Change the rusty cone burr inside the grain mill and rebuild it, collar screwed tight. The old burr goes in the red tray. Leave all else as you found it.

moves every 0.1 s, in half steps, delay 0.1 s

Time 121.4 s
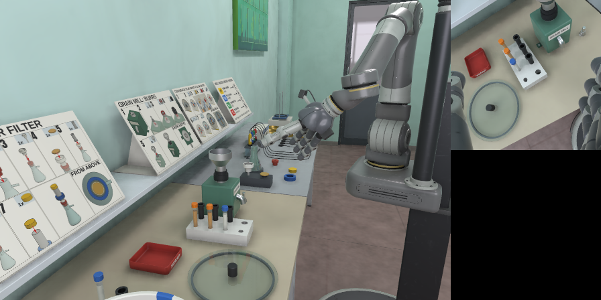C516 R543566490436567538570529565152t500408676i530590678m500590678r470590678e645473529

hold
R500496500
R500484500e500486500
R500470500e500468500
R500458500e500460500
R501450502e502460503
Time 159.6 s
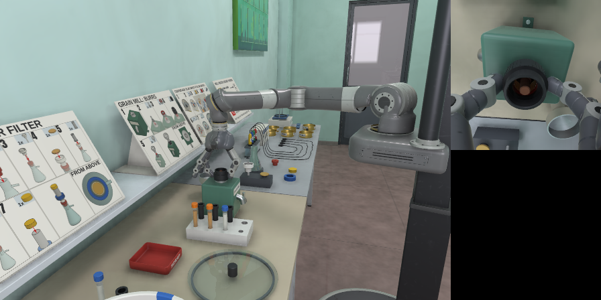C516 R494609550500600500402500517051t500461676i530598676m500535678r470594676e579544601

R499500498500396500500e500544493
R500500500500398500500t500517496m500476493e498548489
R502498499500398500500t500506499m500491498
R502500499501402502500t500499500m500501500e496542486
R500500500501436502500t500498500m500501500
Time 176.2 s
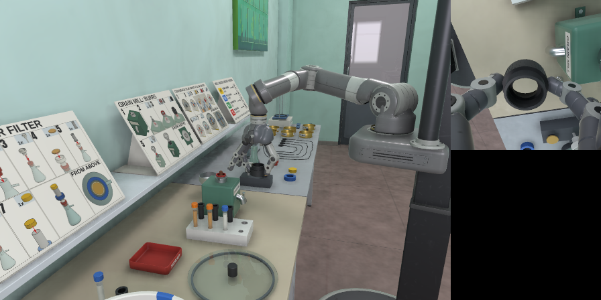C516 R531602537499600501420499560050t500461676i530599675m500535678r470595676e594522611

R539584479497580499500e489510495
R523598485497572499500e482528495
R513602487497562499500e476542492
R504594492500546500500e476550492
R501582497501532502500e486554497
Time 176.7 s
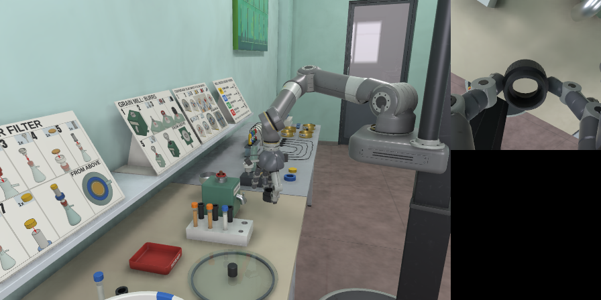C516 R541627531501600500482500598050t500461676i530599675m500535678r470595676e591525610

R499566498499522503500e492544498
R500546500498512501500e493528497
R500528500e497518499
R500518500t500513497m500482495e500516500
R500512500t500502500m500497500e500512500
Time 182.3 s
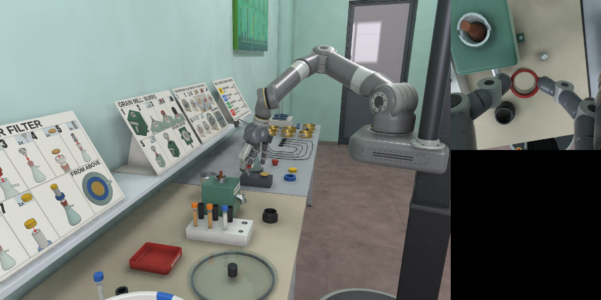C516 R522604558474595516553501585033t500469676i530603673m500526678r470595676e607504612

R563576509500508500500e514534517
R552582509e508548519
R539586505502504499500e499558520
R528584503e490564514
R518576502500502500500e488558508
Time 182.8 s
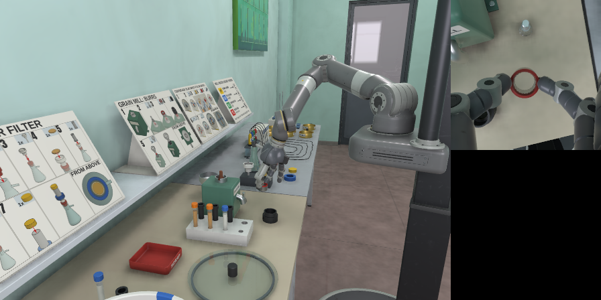C516 R538627561475595518559500581033t500469676i530603673m500526678r470595677e610516618

R508562502e493546507
R503544501e491538501
R502526499e497524502
R502516499t500507498i500503498m500489497
R501510502t500499500i500501500m500499500
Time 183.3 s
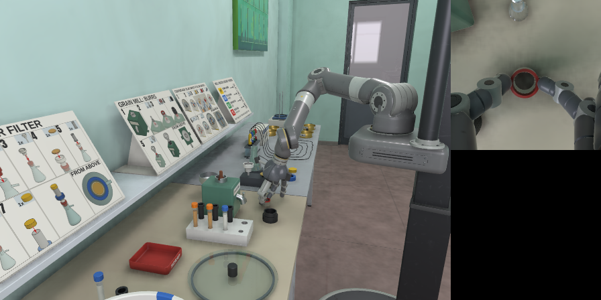C516 R541642561475595518560500580033t500469676i530603673m500526678r470595677e608528619

R500506500t500498500m500501500
R500504500t500498500m500503500
Rt500497500i500500501m500504500
Rt500492500i500506496m500510500r500509496
Rt500490500i500513491m500513500r500517491
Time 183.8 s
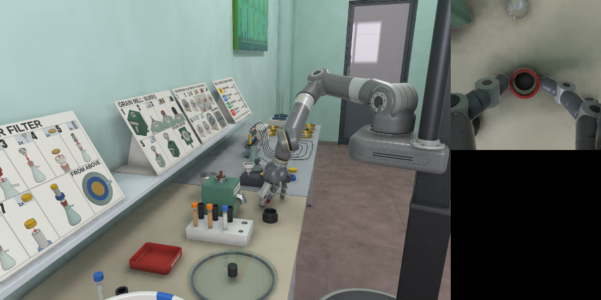C516 R541644561475595519560500580039t500466676i530603673m500529678r470595677e607529619

Rt500494500i500515490m500509500r500517490
Rt500498500i500514489m500504500r500514491
R500496500m500499500r500511491
R500490500m500499500r500510491
R497474499i500505496r500508493
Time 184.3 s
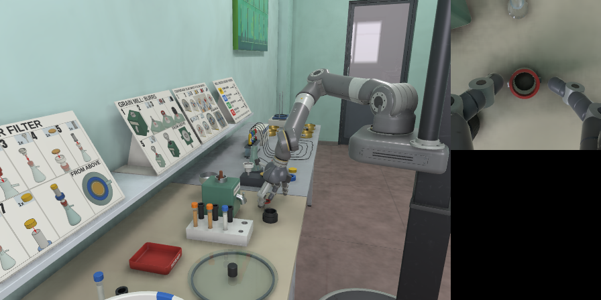C516 R541643561475595518560500580057t500459676i530619662m500540678r470616664e607529619

R492452498501498502500i500506495m500499500r500506495e505464497
R481436493503496505500t500509500m500491500e503456493
R468424488504496507500t500512500m500488500e489448483
R457420483507496507500t500511500m500489500e481444479
R451422480509494511500t500503500m500495499r500499501e476448475
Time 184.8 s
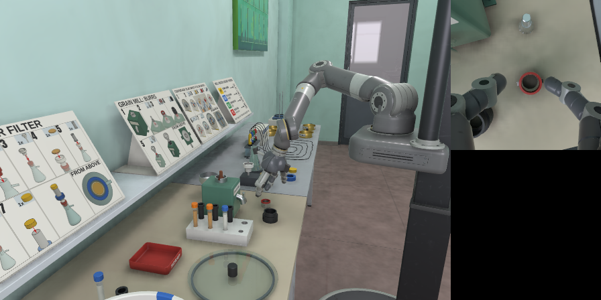C516 R537629560471594520558501581044t500465676i530623658m500532678r470624657e607518617

R446428476509492513500t500503500m500497500r500501500e472458473
R442432474509492513500t500503500m500495499r500499501e471464474
R437442474509492513500t500508498i500497502m500489497r500494505
R433452475510492515500t500502500i500501499m500497500r500499500
R427464481508492516500i500503497m500504501r500505496e465494475
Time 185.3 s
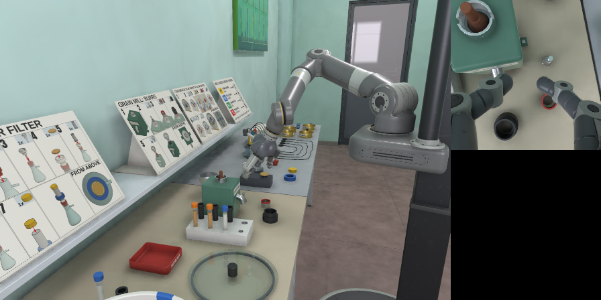C516 R521609553459588525552500585027t500472675i530623659m500522677r470621660e600506610

R422474487508494516500t500498501i500503497r500505496e465512483
R425486495507496514500i500505496m500504501r500505496e464522485
R434494498506496513500t500500501i500504497m500500501r500504497e470520487
R451500499504496509500t500504500m500496500e479516490
R469502501503498508500t500505500m500495500e489514498
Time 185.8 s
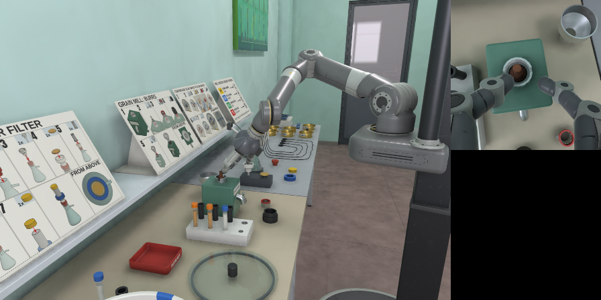C516 R500603550447580529548500588030t500472676i530623659m500526678r470623659e590508604

R482508502503498505500t500505500m500494500e491518501
R494516502t500505500m500495500e494516502
R500520500t500505500m500495500
R502516499t500505500m500495500
Rt500505500m500495500
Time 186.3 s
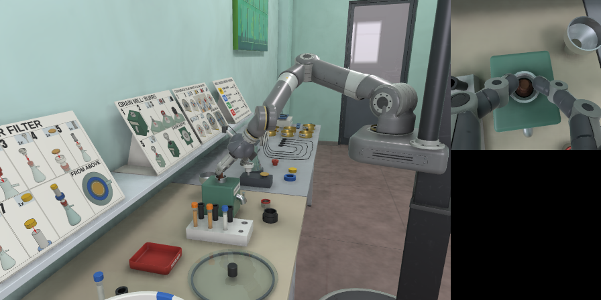C516 R495606550444577530546500589015t500479676i530625657m500518678r470625657e587512603

R500504500t500505500m500495500
Rt500501499m500498499
Rt500505498i500497503m500492496r500497502
Rt500509496i500493506m500485493r500493506
Rt500511495i500493506m500482492r500492506
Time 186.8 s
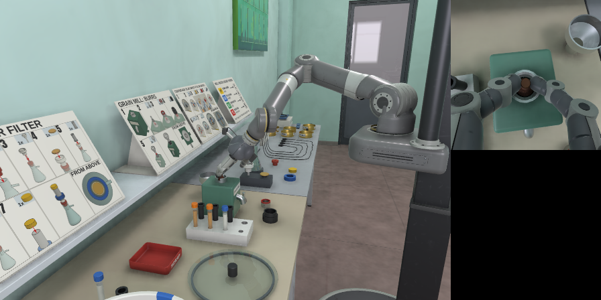C516 R495607550444577530546500589008t500482676i530624658m500514678r470623658e586513603

Ri500492506m500483493r500492506
R500492500i500492506r500492506
R500480500i500492506r500492505
R502474499t500510496i500492505r500492505
R502476499i500492505r500492505
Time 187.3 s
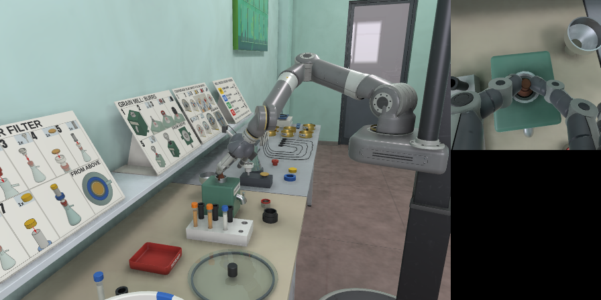C516 R495605550444577530546500589007t500483675i530612667m500514678r470612667e587511603

R496480493500498500500i500492505r500492505e504494502
R489484483500494500500i500492505r500492504
R480488465500488500500r500492504
R467486443500486500500r500493504e471504478
R457486428500486500500e457512468
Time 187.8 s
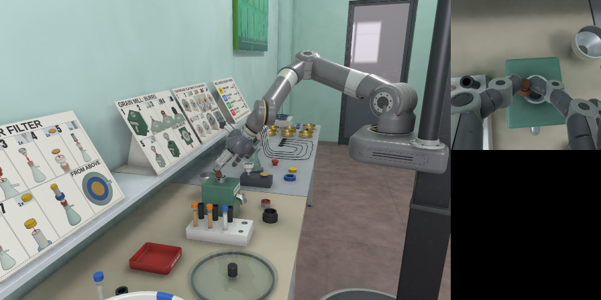C516 R492600544442577526540500591007t500483675i530600675m500514678r470598674e586509601

R452490419500484500500e450516461
R449492416498484501500e450516456
R448494414498484501500e451514451
R448496414499484503500e451518448
R448498414499484503500e453528450
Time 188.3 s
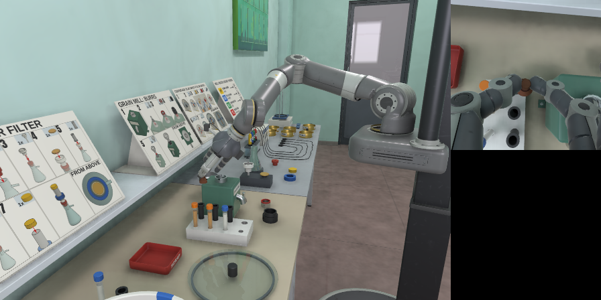C516 R478598520439577517527500596007t500483675i530599675m500514678r470595676e573513589

R451502415500484500500e454526444
R451504415500486500500e456524440
R452506412498486501500e460530443
R453508411498484501500e464530442
R456512414499484503500e466536441
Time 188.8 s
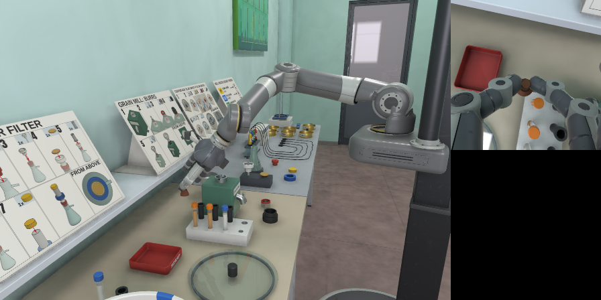C516 R464599496438578508513500599007t500483675i530599675m500514678r470595676e560520573

R457516413499484503500e469534439
R460524414498484501500e472534435
R463530419498486501500e475540437
R468538430499486503500e481544446
R473548444499486503500
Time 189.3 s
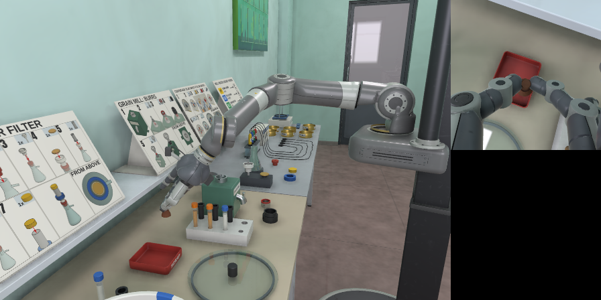C516 R453606472437578499499500600007t500483675i530599675m500514678r470595676e551530554

R476558468498488501500
R477564491497490502500
R479564509498492504500e500544500
R481556522499494503500e501542509
R485542522
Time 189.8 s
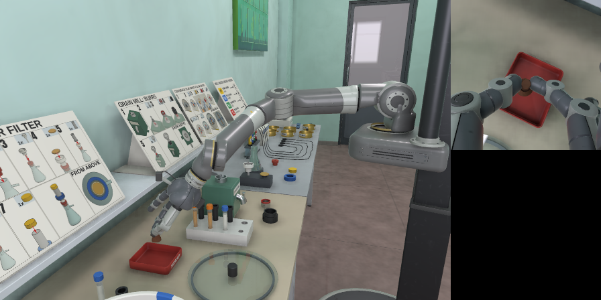C516 R446622466437577493489500599007t500484675i530599675m500514678r470595676e549541546

R490528518500498500500
R495510511
hold
hold
R500500500
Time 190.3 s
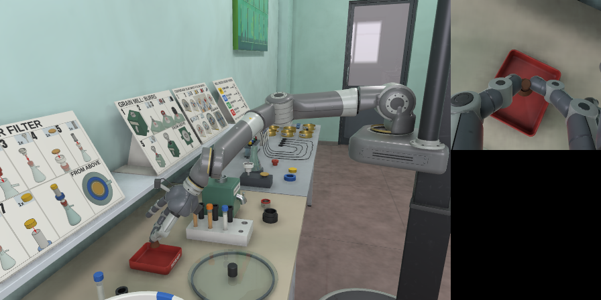C516 R444627469437577492487500599007t500484675i530599675m500514678r470595676e549546547

R501508497
R502520496
R503530493
R504536495
R503538498
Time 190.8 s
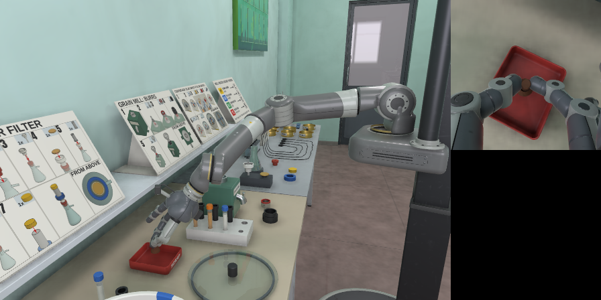C516 R445632468437577492487500599007t500484675i530599675m500514678r470595676e549548546

R502534499t500507498m500487495e504526495
R500524500t500502499m500495498
R500516500t500499500m500501500
Rt500498500m500502500
Rt500497500m500503500
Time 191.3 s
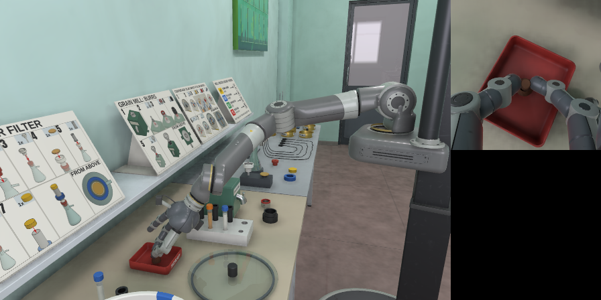C516 R445640468437577492487500599010t500482676i530599675m500515678r470595676e550553544

Rt500496500m500504500
Rt500491500i500512492m500509500r500515492
Rt500493500i500518488r500520488
Ri500519487r500521487
Ri500514490m500502500r500515489
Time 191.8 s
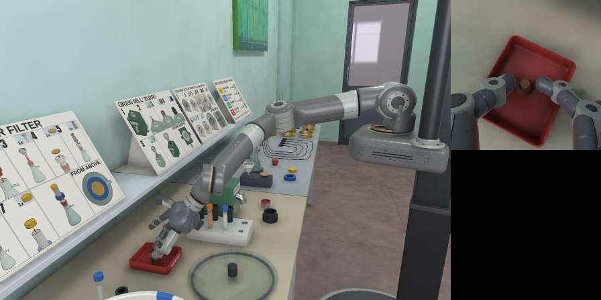C516 R445640468437577492487500599026t500474676i530612667m500524678r470610668e550553544

R500494500t500498500i500508493m500501500r500510492
R500486500i500505496m500501500r500506494
R502472496500498500500i500502498r500504496
R504462488499496498500i500505496
R511444483501494497500
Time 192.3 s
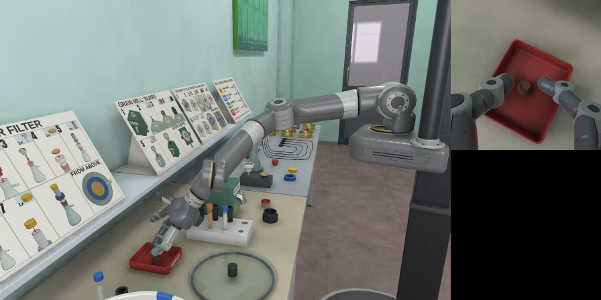C516 R445636467437577491487500599030t500472676i530622660m500526678r470623657e550551544

R521424484502492496500i500502498e498456516
R532414494499490496500r500501500e501452535
R539416508499490496500e509446547
R544422524501490494500e514444553
R550424536501492494500e519444562
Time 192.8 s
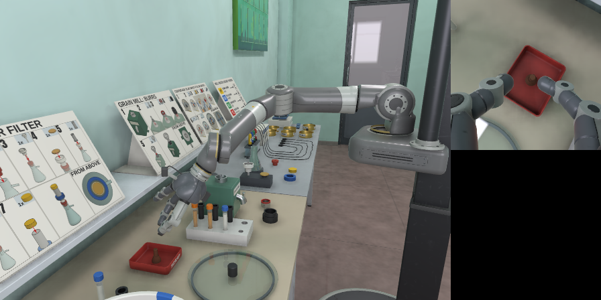C516 R453614466440579487478500598031t500472676i530624657m500526678r470625656e550539552

R559440550501492494500e528454575
R558444560501494494500e536452580
R562458569501494494500e542460582
R563462574501494494500e548460581
R562470579501496494500e554468582
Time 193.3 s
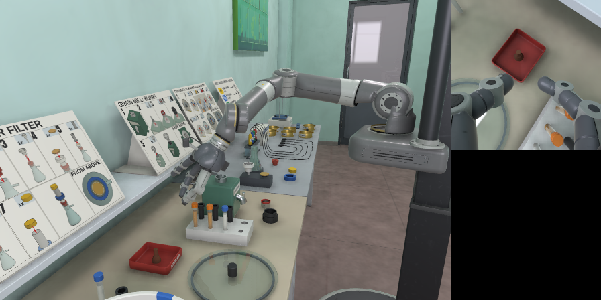C516 R469599482444581484472500596031t500472676i530624657m500526678r470625657e559525573

R561478582501496494500e560472580
R561486585501496494500e563480578
R560492587501496494500e569486576
R560496587e574488573
R558502589501498497500e576496568
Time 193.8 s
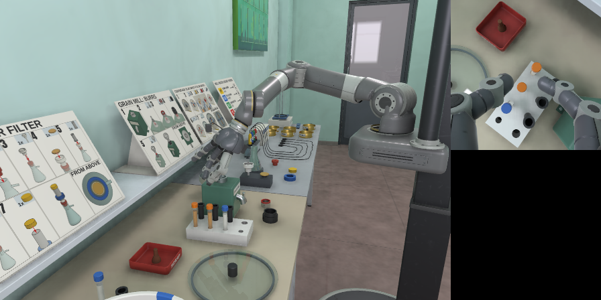C516 R486594505447583482469500595031t500472676i530624657m500526678r470625657e576518595

R557506590502496496500e582498566
R557512590e582506559
R556516588499498496500e588510557
R554520589499498496500e588514550
R551526588501498494500e586518544
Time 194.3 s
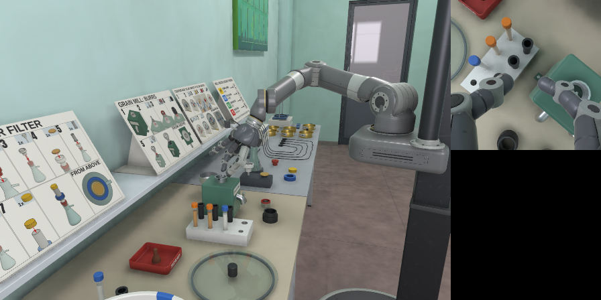C516 R502597529449584482466500594031t500472676i530624657m500526678r470625657e599519613

R550530587e587520538
R549536585502500496500e587524534
R546540585e582528527
R542548582501498497500e578530520
R540554579501498497500e576536517
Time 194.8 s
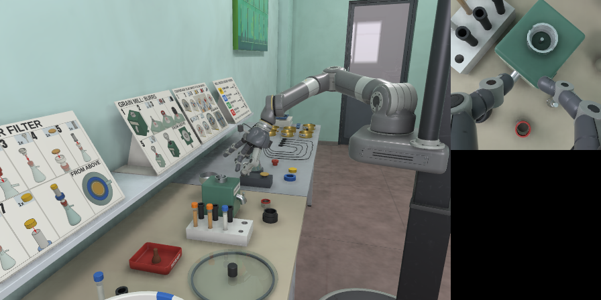C516 R516607554452586482465500594031t500472676i530624657m500526678r470625657e624526624

R534560573502500496500e564542513
R528564568502500496500e548542507
R520564556501498497500e539538505
R512558544501498497500e521534503
R506546532e512526500
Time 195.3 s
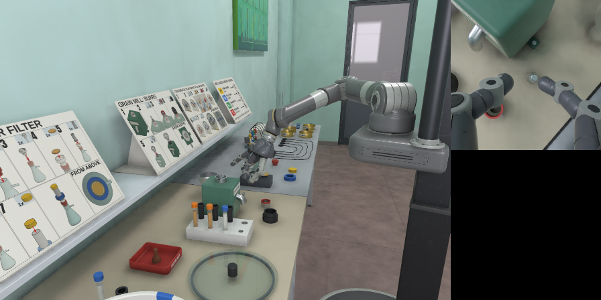C516 R523624572454587481463501593031t500472676i530624657m500526678r470625657e640537627

R502530518e504520499
R501514509
hold
R500500500
hold
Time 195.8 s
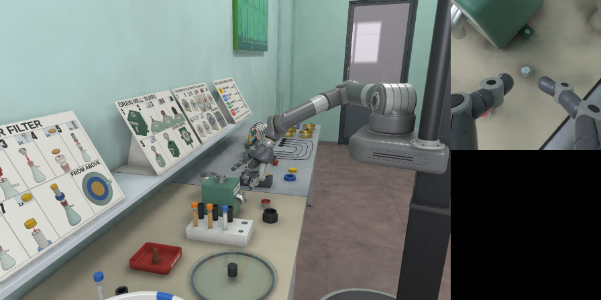C516 R524630576454587482464500593031t500472676i530624657m500526678r470625657e642542627

hold
R496508498502494499500
R489520495502488499500t500501500m500498500
R484530494t500505500m500495500
R482536495500500500500e482530498
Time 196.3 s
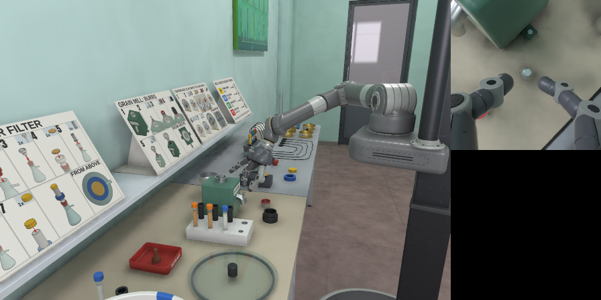C516 R522633575456588480459500591029t500472676i530624657m500525678r470625657e640543627

R485532495498506501500t500505500m500495500e486530497
R491524497498508501500t500505500m500495500e491524497
R494516499501508502500t500504500m500495500
R496510501t500504500m500495500
R497506499t500504500m500495500
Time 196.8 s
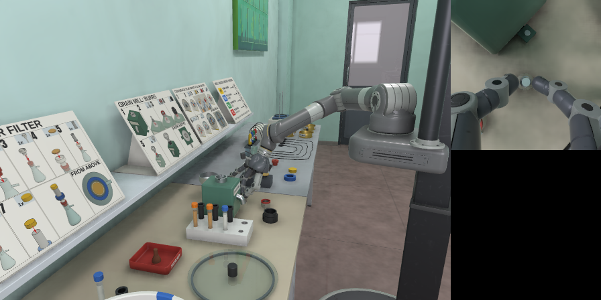C516 R519640574455587482463500593015t500479676i530624657m500517678r470625657e636549626

Rt500504500m500495500
Rt500504500m500499500
Rt500502499i500499501m500495498r500499501
Rt500506497i500494505m500488494r500496504
Rt500510495i500493506m500481491r500492507
Ri500492506m500483493r500491507
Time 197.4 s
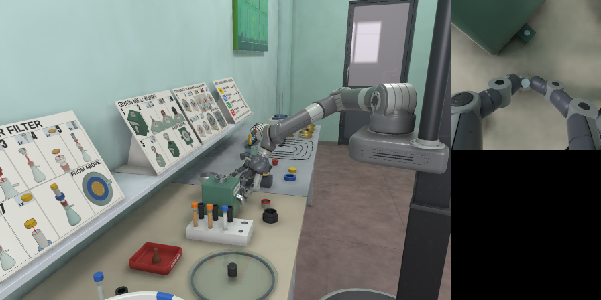C516 R519641574454587482463500593009t500482676i530623659m500514678r470624658e636550626

R500494500t500510496i500492506m500483493r500492507
R500486500i500492506r500492506
R497464499500504500500i500492505r500492505e502476503
R494438499500512500500i500492505r500492505e497460502
R489416495499520498500i500492505r500494504e487438502
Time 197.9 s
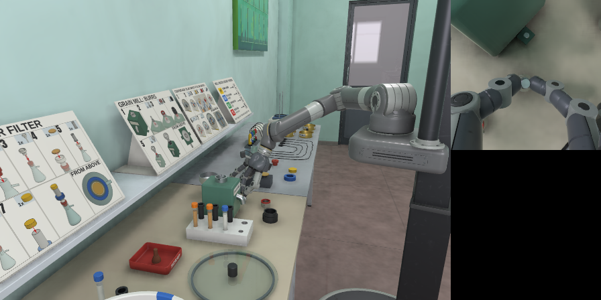C516 R519637574454587483465500594007t500483675i530610668m500514678r470611668e636547626

R481404493499526498500i500492505r500493504e477428498
R474404486500530500500i500492504e464424493
R471408481500532500500r500497501e456422488
R466420474500534500500i500496502r500497501e442426481
R462434465500536500500i500496501r500497501e429426472
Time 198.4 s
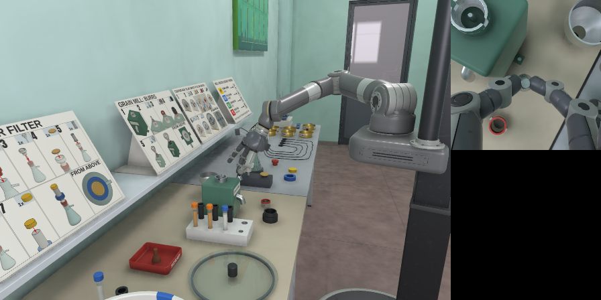C516 R513611572451587495490500599007t500483675i530598675m500514678r470601674e629528625

R455450450502536499500i500497501r500495502e411432463
R449464438502536499500e396440451
R448478436500534500500e396454444
R453492440500528500500e405468443
R466500453500522500500e425482451
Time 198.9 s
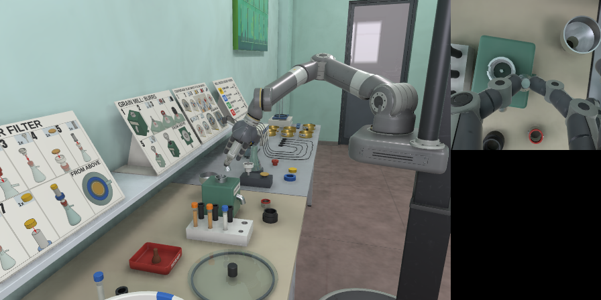C516 R501599558453587511524500597007t500483675i530595676m500514678r470596676e604511614

R477502469501516502500
R489510483501510502500
R498520494
R502518499
hold
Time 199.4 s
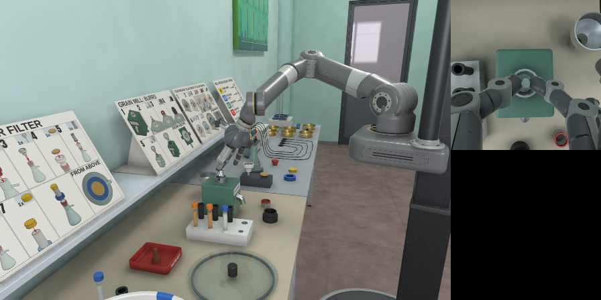C516 R495601550455587518537500593007t500483675i530595676m500514678r470596676e591509605

hold
hold
R500502500
R499506503
R500508500
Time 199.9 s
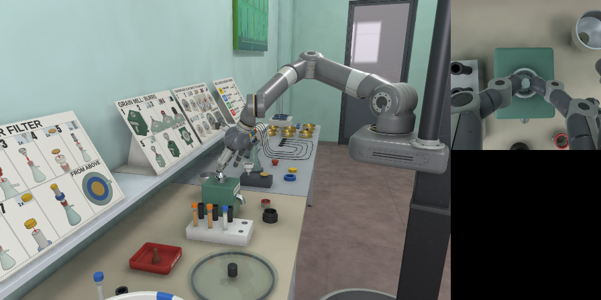C516 R495603550455587518537500593007t500483675i530595676m500514678r470596676e591509605

R500510500
R500510500
R501510502
Re499510503
hold
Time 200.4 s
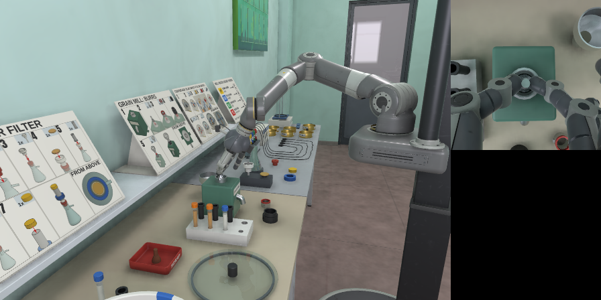C516 R495606550455587518537500593007t500483675i530595676m500514678r470596676e590511605

hold
R500502500
R500506500t500507497m500487495
R500508500t500502499m500496498
R500506500t500499500m500501500
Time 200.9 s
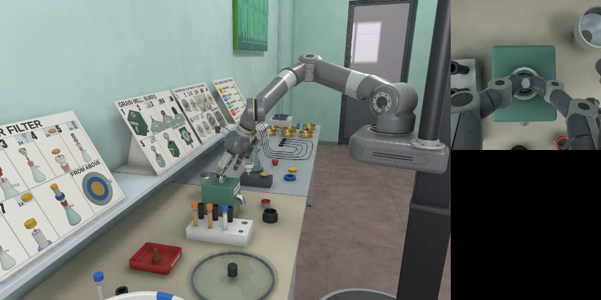C516 R495606550455587518537500593007t500483675i530595676m500514678r470596676e590512606

Rt500498500m500502500
Rt500497500m500503500
Rt500496500m500504500
Rt500490500i500514493m500509500r500514493
Rt500492500i500517491r500517491
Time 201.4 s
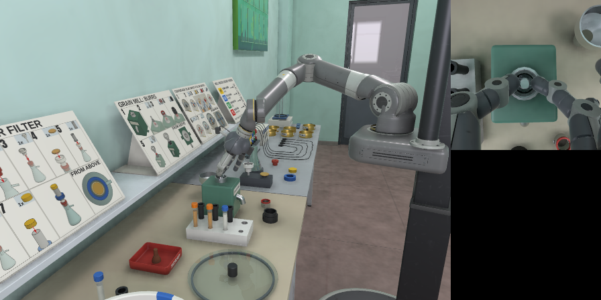C516 R495607550455587518537500593016t500479675i530595676m500518678r470596676e590512606

Rt500495500i500517490m500506500r500519488
R500498500t500496500i500516489m500506500r500514490
R500490500t500488500i500513490m500513500r500512491
R504484499t500487500i500509492m500513500r500508493
R514486500499502498500i500505496m500510500
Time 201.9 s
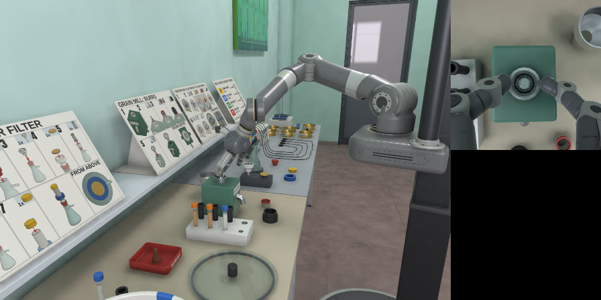C516 R495606550454587518537500593042t500467675i530621660m500532678r470621660e590512606

R530494502498504497500e517488508
R551500505498504494500i500501499r500502499e525488512
R568504505498504494500e533482514
R579510508497506492500i500500499e540482517
R583520510497508492500i500505496e541484519
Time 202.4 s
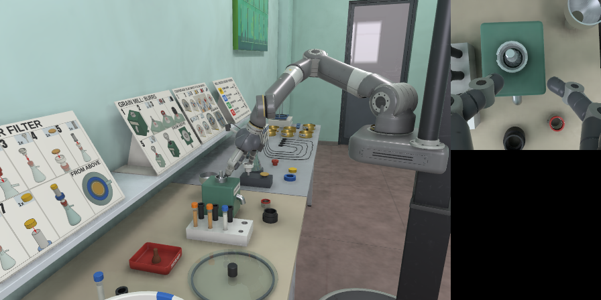C516 R509605551459589518540500592056t500459675i530621660m500539678r470625657e596508608

R578530513496512491500i500505496e533494517
R575542515496514491500e525504517
R568554515496514491500i500502498e517516515
R563562516495514489500e513524516
R558568515493516490500e510530515
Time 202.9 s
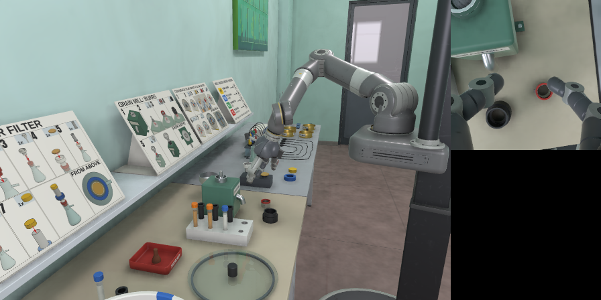C516 R530616555468593519551500586056t500459675i530625657m500539678r470625657e605508613

R552566514496514493500e506536513
R544556512498510494500e507534514
R535544510498506497500
R523534506498504497500
R515520505
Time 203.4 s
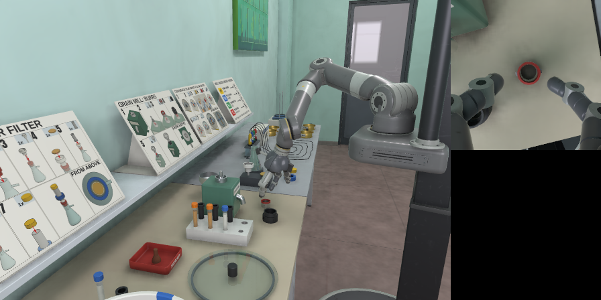C516 R542632559475595518559501580056t500459675i530625657m500539678r470625657e608517617

R506508501
hold
R500500500
hold
R498506501t500504500m500495500
R496520505
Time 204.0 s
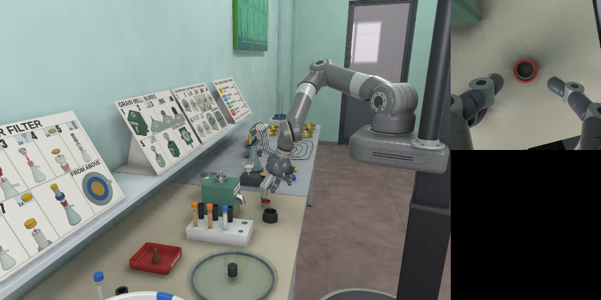C516 R543634559475595518560500580056t500459675i530625657m500539678r470625657e608518617

R493534507e492530503
R490534507t500504500m500495500e492534503
R492530505t500504500m500495500e494528502
R495520503t500504500e499522503
R498512501t500504500m500496500
